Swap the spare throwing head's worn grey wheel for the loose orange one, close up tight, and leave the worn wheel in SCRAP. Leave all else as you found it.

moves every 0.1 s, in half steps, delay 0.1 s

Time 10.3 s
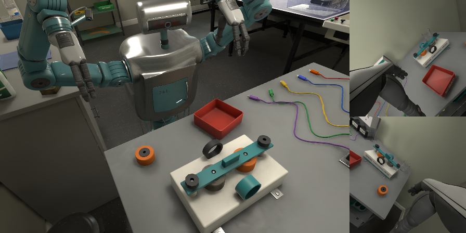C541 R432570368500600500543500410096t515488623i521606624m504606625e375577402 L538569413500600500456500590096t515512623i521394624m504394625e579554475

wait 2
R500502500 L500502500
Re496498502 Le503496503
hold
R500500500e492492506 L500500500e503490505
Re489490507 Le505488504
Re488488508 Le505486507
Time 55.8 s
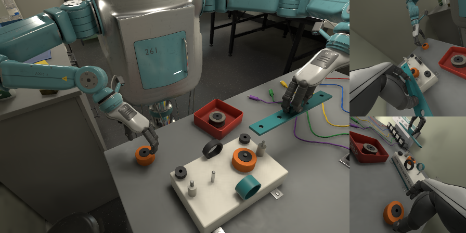C541 R465612348500600500584500446073t515503624i521591625m504591625e373547360 L568582347500600500585500552028t515480625i522423626m504450624e591542427

R499548502
R500538500
R499530502t500503500i500497500m500497500
R500516500t500505500i500495500m500495500
R500506500i500495500m500495500
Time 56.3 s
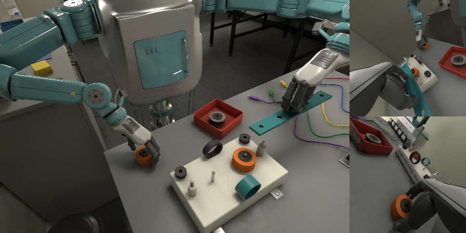C541 R465623349500600500584500446072t515504624i521590625m504590625e375552360 L568582347500600500585500552028t515480625i522423626m504450624e591542427

Rt500505500i500495500m500495500
Rt500504500i500495500m500495500
R500500500t500504500i500495500m500495500
Rt500504500i500495500m500495500
Rt500504500i500499500m500495500
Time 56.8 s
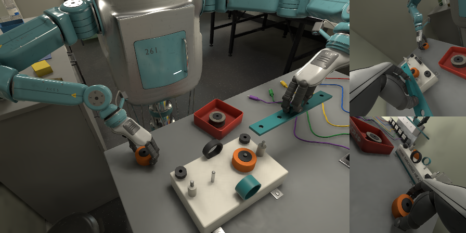C541 R465624349500600500584500446057t515510624i521582625m504582625e375552360 L568582347500600500585500552028t515480625i522423626m504450624e591542427

Rt500503500i500498500m500499500
Rt501511499i499493499m500498499
Rt501519498i499488499m500495499
Rt501520498i499487499m500494499
Rt501521497i500486499m500492499
R500498500i500486498
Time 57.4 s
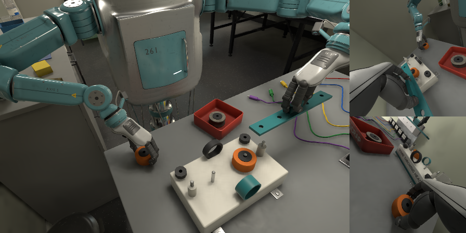C541 R465624349500600500584500446053t515512624i521581625m504580625e375552360 L568582347500600500585500552028t515480625i522423626m504450624e591542427

R500486500
R500468500
R500440500
R501416498
R504402498
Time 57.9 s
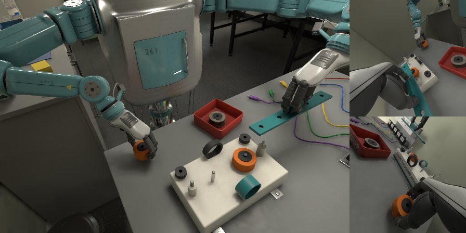C541 R465615349500600500584500446053t515512624i522580625m504580625e373549360 L568582347500600500585500552028t515480625i522423626m504450624e591542427

R508400496500502500500e497456500
R527410483500506500500e524456483
R548426470500512500500e548464467
R570454456500520500500e574476455
R582478448500526500500e593480453
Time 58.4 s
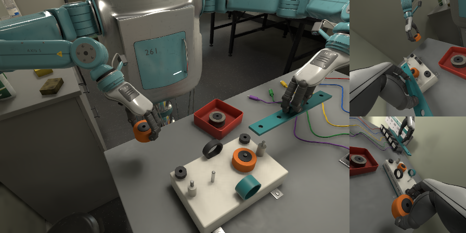C541 R472592344500600500580500441053t515512624i522580625m504580625e377539357 L568582347500600500585500552028t515480625i522423626m504450624e591542427

R584494445500528500500
R584500445498528499500
R587506445498526499500
R588504443498526499500
R585504443498526499500e601498487
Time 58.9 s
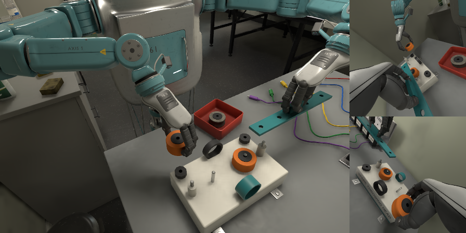C541 R495591329500600501563501423053t515512624i522580625m504580625e403536347 L568582347500600500585500552028t515480625i522423626m504450624e591541427

R580504447498524499500
R564510457497520500500
R544516469497514500500
R522524482498508499500
R509526492
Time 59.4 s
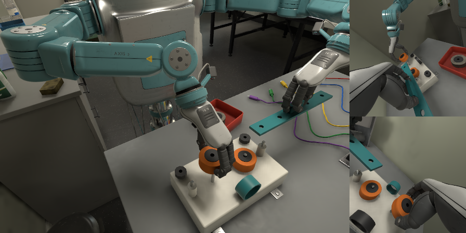C541 R512593318500600500548500412053t515512624i522580625m504580625e426537345 L568582347500600500585500552028t515480625i522423626m504450624e591542427

R503518497
hold
hold
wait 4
R502502501
R502504501
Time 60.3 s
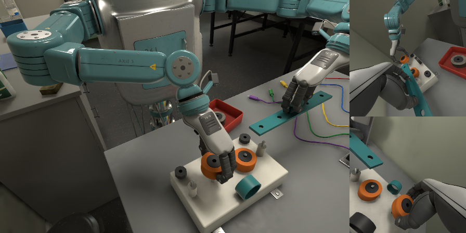C541 R513597317500600500548500412053t515512624i522580625m504580625e427540345 L568582347500600500585500552028t515480625i522423626m504450624e591542427

R502506501
R500504500
R500506500
R500508500
R500510500
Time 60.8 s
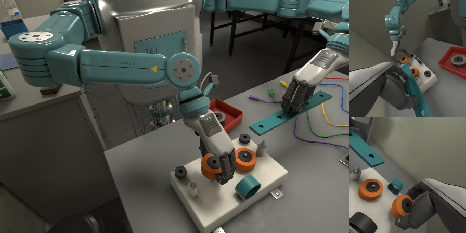C541 R513598318500600500548500412053t515512624i522580625m504580625e428541345 L568582347500600500585500552028t515480625i522423626m504450624e591542427

R500508500
R500508500
R500506500500500503500
hold
R500498503500500500500
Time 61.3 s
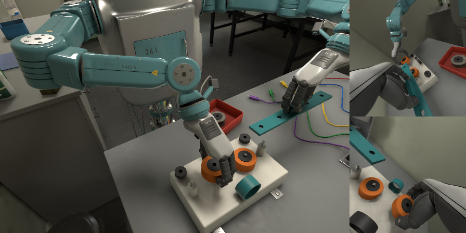C541 R513600317500600500548500412053t515512624i522580625m504580625e428542345 L568582347500600500585500552028t515480625i522423626m504450624e591542427

hold
hold
R500512503
R500526503t500521497i499486498m501492498
R499536502e504514501
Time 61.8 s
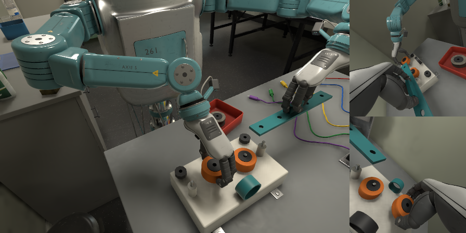C541 R513601317500600499548500412053t515512624i522580625m504580626e428542345 L568582347500600500585500552028t515480625i522423626m504450624e591542427

R499538502e504514501
R499530502
R499520502
hold
hold
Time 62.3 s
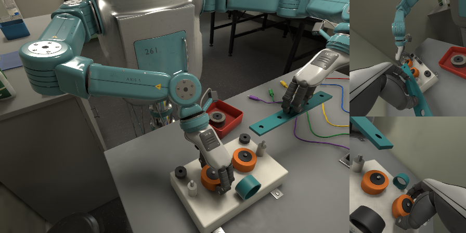C541 R513609317500600500548500412053t514513624i522580625m504580625e429546346 L568582347500600500585500552028t515480625i522423626m504450624e591542427

hold
hold
Rt503520497
hold
hold
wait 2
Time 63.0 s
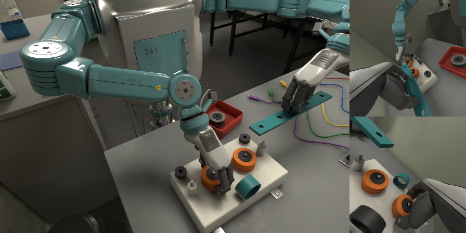C541 R513609317500600500548500412053t515513624i522580625m504580625e429546346 L568582347500600500585500552028t515480625i522423626m504450624e591542427

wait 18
Rt501510499i499493499m500496499
Rt500499500i500499500m500499500
Ri500501500m500501500
R502496501t500498500i500501500m500502500
R502482501t500498500i500502500m500502500
